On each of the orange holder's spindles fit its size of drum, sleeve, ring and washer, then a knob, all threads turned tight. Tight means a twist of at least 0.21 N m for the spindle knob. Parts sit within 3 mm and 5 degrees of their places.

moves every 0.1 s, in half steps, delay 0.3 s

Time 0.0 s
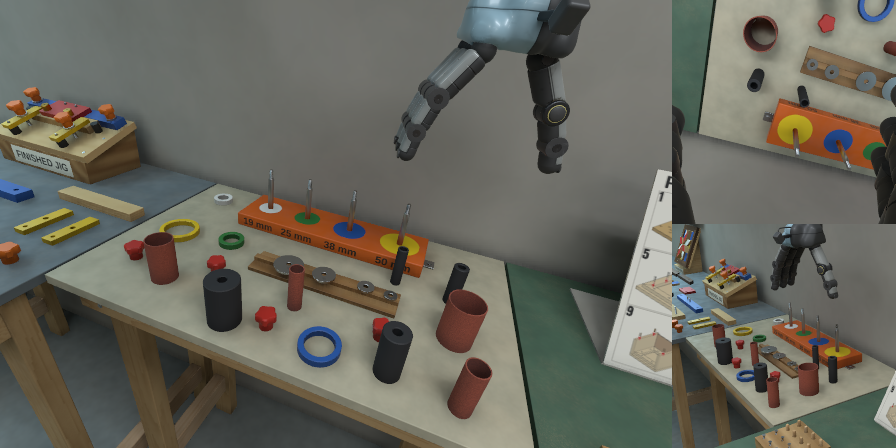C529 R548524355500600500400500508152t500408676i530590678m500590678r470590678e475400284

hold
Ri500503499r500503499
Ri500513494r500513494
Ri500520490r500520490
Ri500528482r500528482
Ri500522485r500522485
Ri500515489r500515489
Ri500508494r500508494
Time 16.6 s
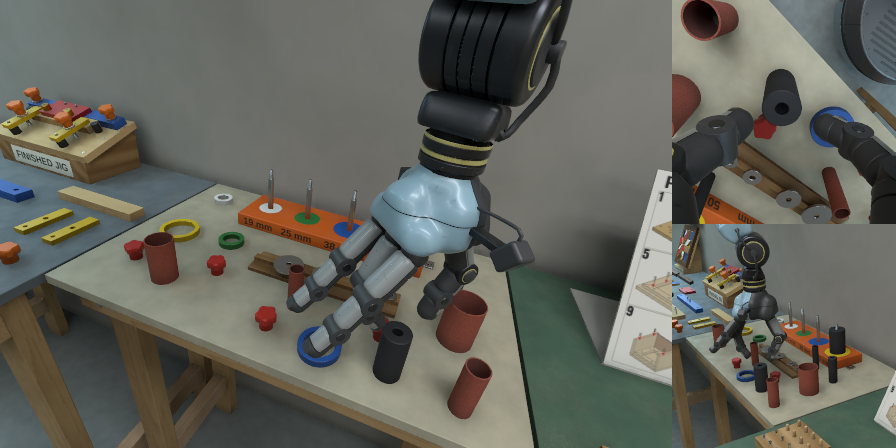C529 R528566325497600499408497462048t500463676i530621661m500534678r470621661e484404274

R498506498500500500500
R498526498
R500534500
R500526502
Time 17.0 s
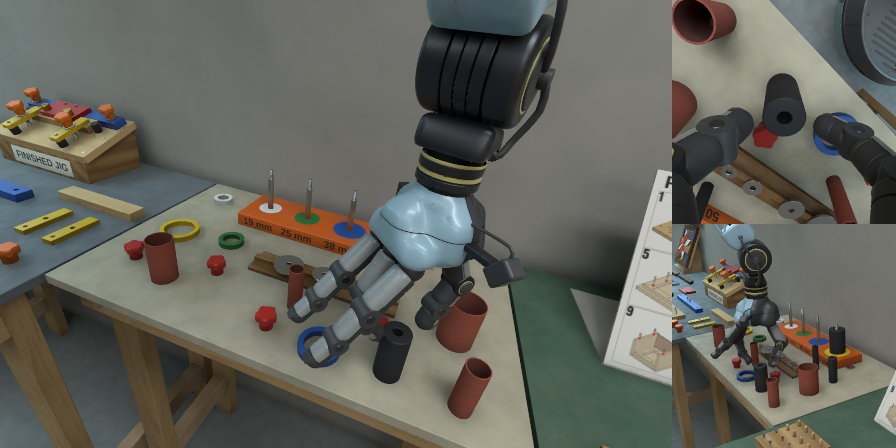C529 R529571326497600498407497463048t500463676i530621661m500534678r470621661e486406276

R500512500
R500504500
hold
Rt500502500i500504496m500499500r500504496
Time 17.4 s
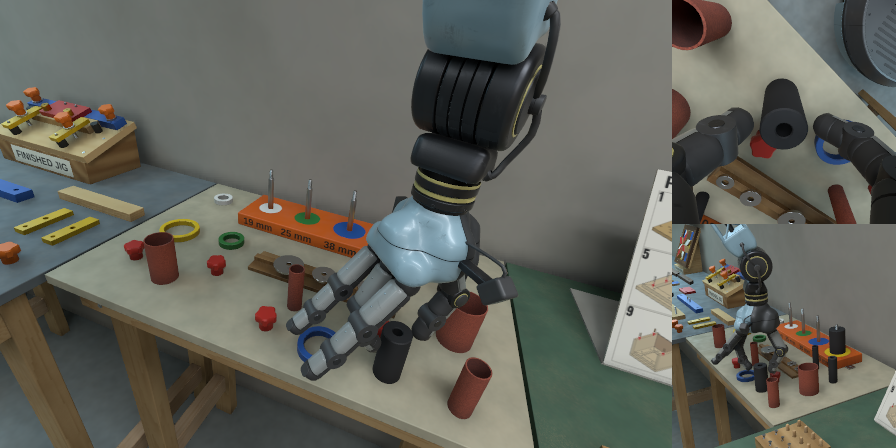C529 R528576325497600499407496463047t500463676i530621661m500534678r470621661e490409278

Rt500505500m500495500
hold
Rt500505500m500495500
Rt500505500m500495500
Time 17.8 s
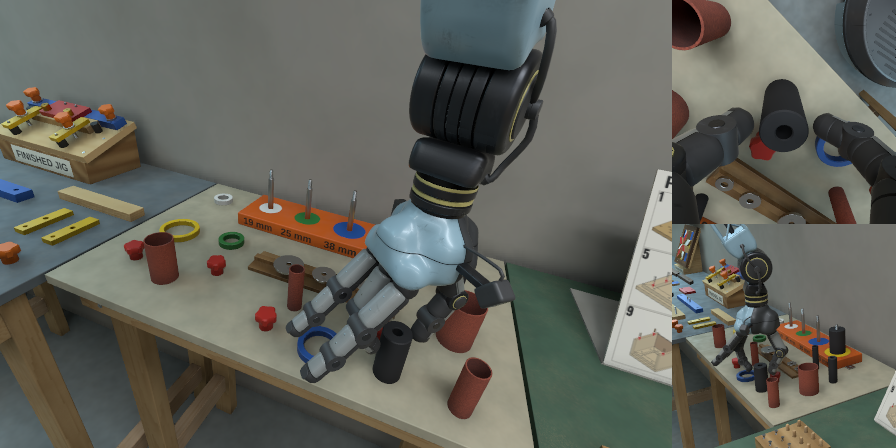C529 R528576325497600499407497463046t500464676i530621661m500534678r470621661e490410278

Rt500505500m500495500
Rt500499500m500495500
Rt500504499i500504497m500494498r500504497
Rt500508497i500500499m500487495r500500499
Rt500514496i500496503m500482494r500496503
Ri500492506r500492506
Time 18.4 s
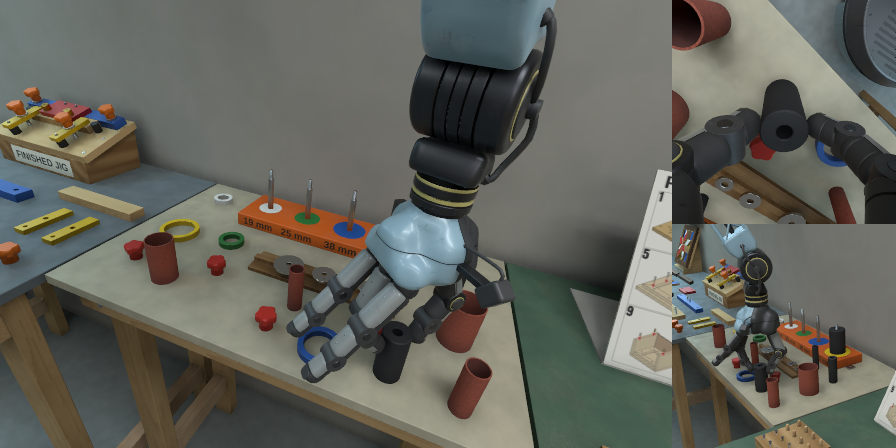C529 R529576325497600499407497463035t500470676i530620661m500528678r470620661e490410278

Rt500513496i500492506r500492506
Ri500492506m500483494r500492506
Ri500492505r500492505
Ri500492505r500492505
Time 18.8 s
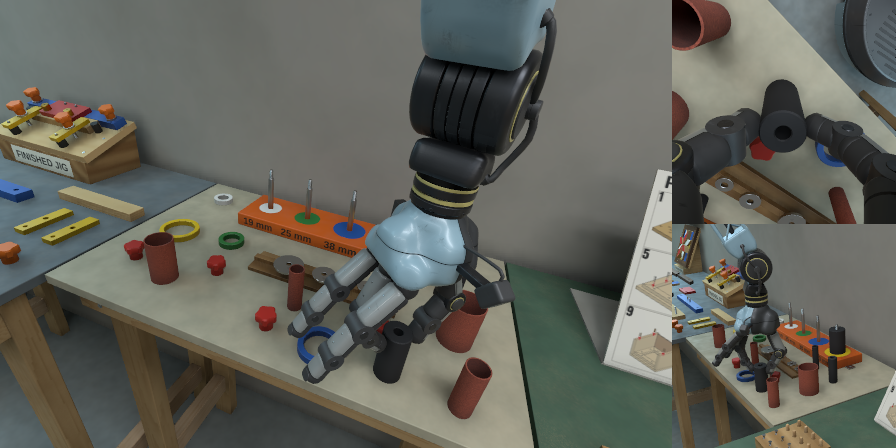C529 R528576325497600499407497463031t500471675i530619662m500525677r470619662e490410278

Ri500492505r500492505
R500494500i500492505r500492505
R500484500i500492504r500492504
R499468506
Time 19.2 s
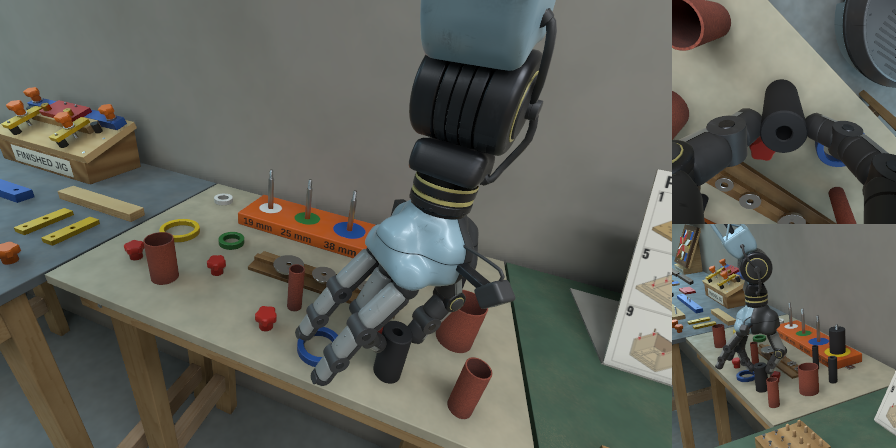C529 R528576325497600499407497463030t500472675i530608670m500525677r470608670e490410278

R496452516
R494440537i500496501r500496501
R491432561
R488434583500498500500
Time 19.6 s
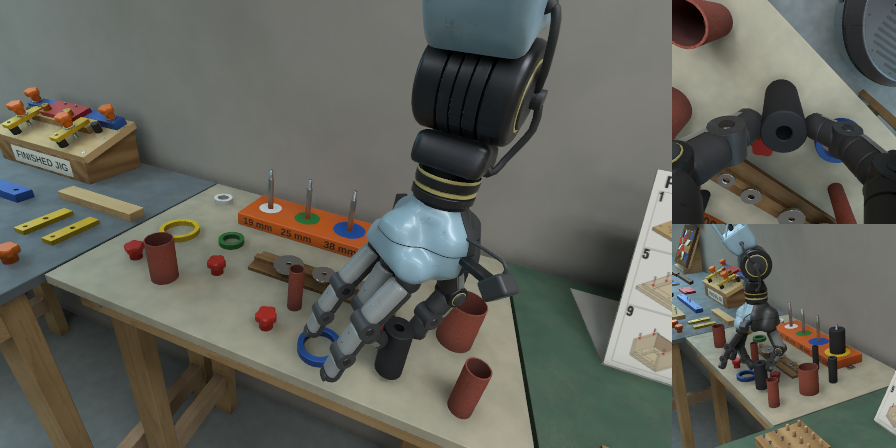C529 R529573326497600498407497463030t500472675i530598675m500525677r470598675e488408277

R487440593
R486450599
R486456603
R485462605
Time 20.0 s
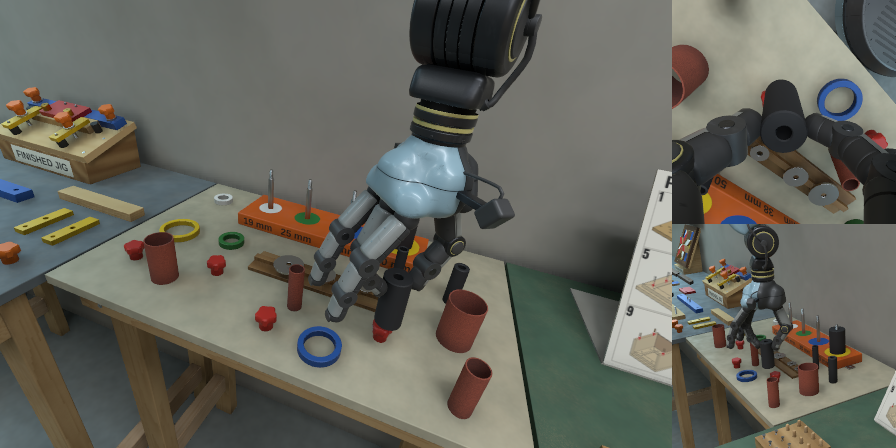C529 R527561337497600498407497462030t500472675i530594676m500525677r470594676e481403279

R485464605
R485468605
R485470607
R483474609502498500500
